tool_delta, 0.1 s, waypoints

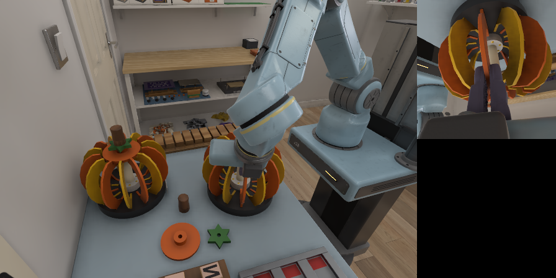R 84 319 352, 4 92 39, -100 0 10, 4. Camera 1311, 0 56 83, 100 -1 0

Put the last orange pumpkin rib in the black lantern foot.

R504500509500501500496
